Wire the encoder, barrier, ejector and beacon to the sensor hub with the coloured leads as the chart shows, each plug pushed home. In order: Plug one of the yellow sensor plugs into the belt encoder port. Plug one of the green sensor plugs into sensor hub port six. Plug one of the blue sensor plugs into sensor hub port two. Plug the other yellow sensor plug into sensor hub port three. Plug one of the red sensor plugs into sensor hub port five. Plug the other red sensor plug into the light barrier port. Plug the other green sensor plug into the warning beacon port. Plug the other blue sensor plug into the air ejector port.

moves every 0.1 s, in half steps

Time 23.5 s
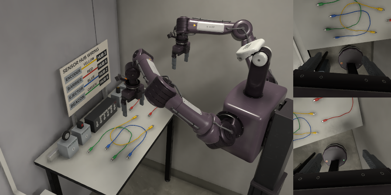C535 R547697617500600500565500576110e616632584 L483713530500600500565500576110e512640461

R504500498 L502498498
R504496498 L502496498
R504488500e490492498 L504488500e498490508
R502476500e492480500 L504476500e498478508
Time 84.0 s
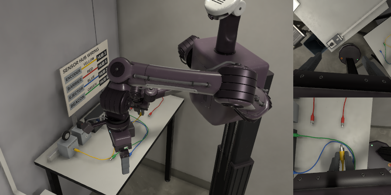C535 R491758581511594533595500469012e572702582 L479664404500600500467500595110e553592394

R460496502500464502500
R460500502498464502500
R460504502500462500500
R462506503500462500500
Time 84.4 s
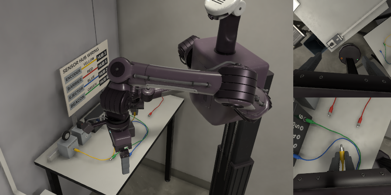C535 R480758581500594535600500501012e569704580 L479664404500600500467500595110e553592394

R460506502500464502500
R462508501500464502500
R460508504500462500500
R462510503500464500500
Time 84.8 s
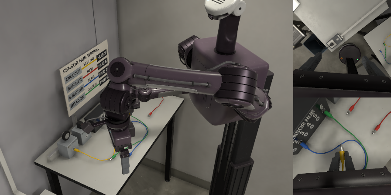C535 R471760582490594533596500529012e567707576 L479664404500600500467500595110e553592394

R462508501500464502500
R462510503500462502500
R462510503500464500500
R462512503500464500500
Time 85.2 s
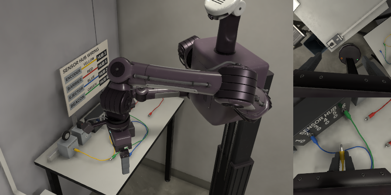C535 R463763583482594530586500551012e564709571 L479664404500600500467500595110e553592394

R462512503500462502500
R464514505500462502500
R466516507500464500500
R466518507500464500500e470506491
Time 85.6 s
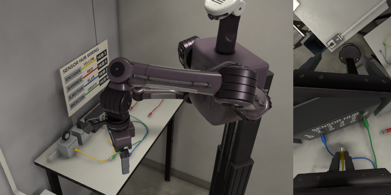C535 R454767584474594522565500576012e560711566 L479664404500600500467500595110e554592394

R468520507500466500500e470504495
R472520509498468500500e472504497
R476522509498476502500e472502503
R478524511500484502500e472500509
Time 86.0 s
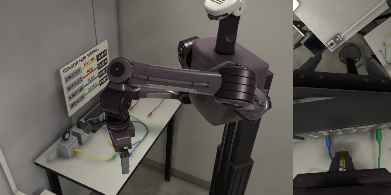C535 R447772586470594516548501588012e554712566 L479664404500600500467500595110e554592394

R480524511e472498509
R482520509500498500500
R492512504
R500502502
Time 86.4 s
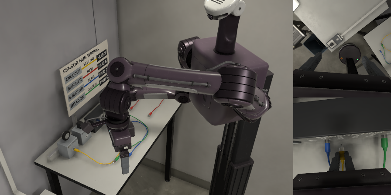C535 R444776588469594515545500589012e549712567 L479664404500600500467500595110e554592394

hold
hold
hold
hold
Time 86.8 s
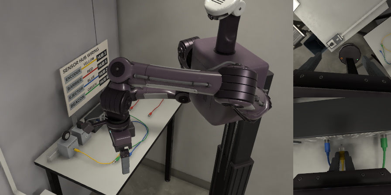C535 R444776588469594515546500589012e550712567 L479664404500600500467500595110e554592394

hold
R496498502
R490498506
R488498506
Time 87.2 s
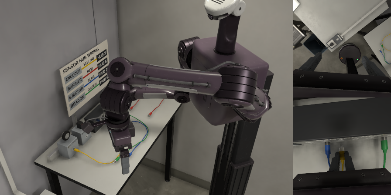C535 R443776589469594515546500589012e548712568 L479664404500600500467500595110e554592394

R490498506
R488496506
R490498506
R490498506
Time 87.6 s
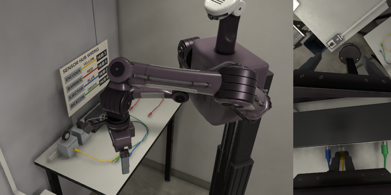C535 R440776590470594515546500589012e545711568 L479664404500600500467500595110e554592394

R488498506
R486498509
R482498509
R480498511
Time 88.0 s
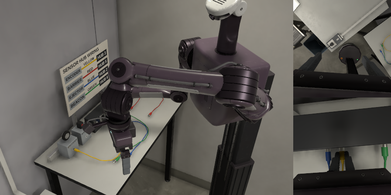C535 R439776591471594515546500589012e543711568 L480664403500600500467500595110e553592394

R482498509
hold
R484498509
hold
hold
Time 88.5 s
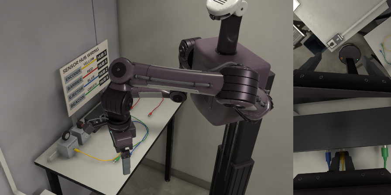C535 R439776591471595515546500589012e541711568 L480664403500600500468500595110e553592394

R492498504502500504518
R498498502
R500498500
hold
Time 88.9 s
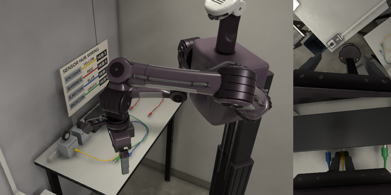C535 R438776591471594516546500589018e543711568 L479664404500600500467500595110e553592394

hold
hold
R506496500500500502500
hold
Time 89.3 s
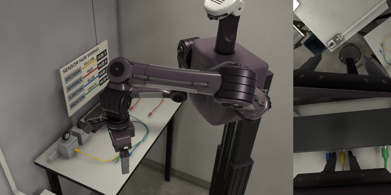C535 R438776591470594516546500589030e543711569 L479664404500600500467500595110e554592394

R502498500
hold
hold
R508476496500498500500
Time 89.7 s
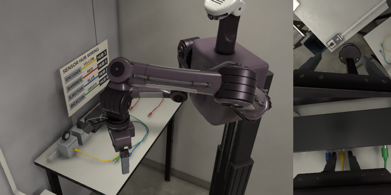C535 R438776591469594516546500589030e543711569 L479664404500600500467500595110e554592394

R516456495500494500500
R524456503500484500500
R529464513500472500500
R531474523500464500500
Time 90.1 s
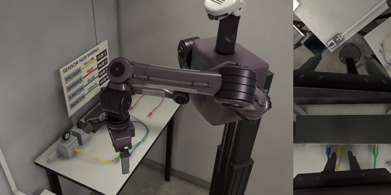C535 R443768592468594512534500594030e547712565 L479664404500600500467500595110e554592394

R531482531500462500500
R531488535500464500500
R529490537500464500500
R531494537498464500500
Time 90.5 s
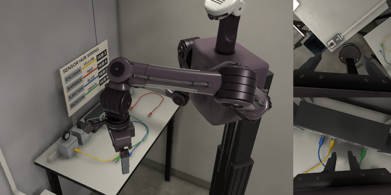C535 R449765599465594503507500600030e546713563 L479664404500600500467500595110e554592394

R531496539500464498500
R531496539500464498500e479488537
R531498539500464500500
R531500537500462500500
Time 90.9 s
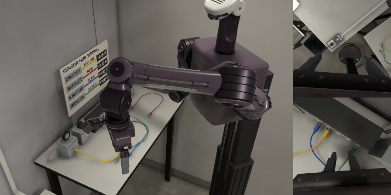C535 R456764608466594493479500598030e542710570 L479664404500600500467500595110e554591394

R531500537500462500500
R529500539500464500500
R529502537500464500500e503470568
R531504537500464500500e513460580
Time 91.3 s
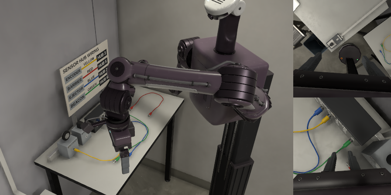C535 R461765615469594485455500589030e542705582 L479664404500600500467500595110e553592394

R533506537500464498500e513454580
R531506537500464500500e507450572
R529508535500464500500e498448564
R529512535500464500500e488448554
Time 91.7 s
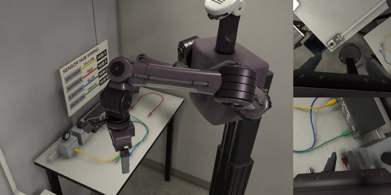C535 R468767624476594476430500571030e544695598 L479663404500600500467500595110e554592394

R529512533500464500500e480452545
R525512529500468500500e473454537
R523510525500474500500e473460527
R519508521500480500500
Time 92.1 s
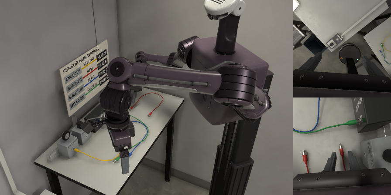C535 R473770631483594470414501552030e539685607 L479664404500600500467500595110e553592394

R515504513502486500500
R508500506502492500500
hold
hold
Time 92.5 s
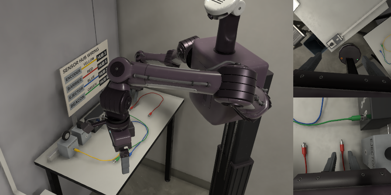C535 R475771633485594470411500546030e537683608 L479664404500600500467500595110e554592394

hold
hold
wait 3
R497510486
R493526474
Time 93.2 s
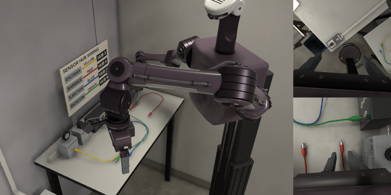C535 R474772632485594470411500546030e537683607 L479663404500600500467500595110e554592394

R495536478
R500538488
R502534494500498502500
R502528496
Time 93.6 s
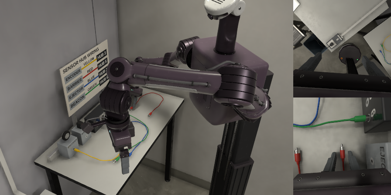C535 R473780629485594469411500545030e533685605 L479664404500600500467500595110e554592394

R502518498
R504512500
hold
hold
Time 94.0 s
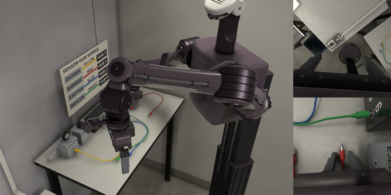C535 R473784629484594469411500545030e530685604 L479664404500600500467500595110e554592394

hold
R504498496500500500470
hold
hold
hold
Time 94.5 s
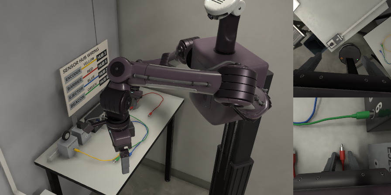C535 R473784629485594469411500545023e530685604 L479664404500600500467500595110e554592394

hold
hold
hold
hold
R500478496500502500500
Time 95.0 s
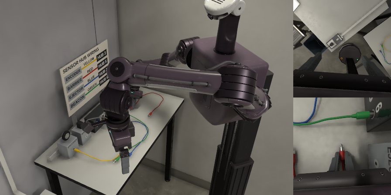C535 R473784629485594469411500545013e530685604 L479664404500600500467500595110e554592394

R500458494500506500500
R502456492500516500500
R502462492500526500500
R500464490500534500500
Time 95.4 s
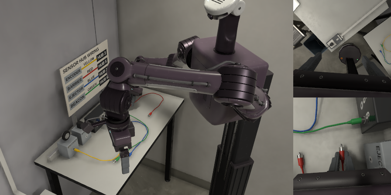C535 R473776628481594472417500555013e541687605 L479664404500600500467500595110e554592394

R498464490500536500500
R496464490500536502500e544506498
R493466486500536502500e544496506
R493470480498536500500e538494507
